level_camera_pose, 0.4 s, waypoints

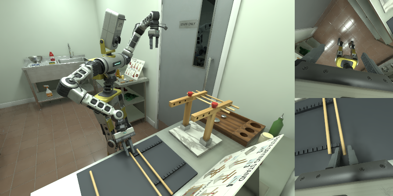R -93 576 524, 36 77 -53, -83 0 -56, 23. L 53 101 1135, 0 100 0, -40 0 -92, 110. Base. Camera 602, 0 44 90, 100 0 0
R477644381536577447417500444023 L513525534500600500460500408110 B500500500

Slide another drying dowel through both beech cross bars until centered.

R477645381536577447417500444000
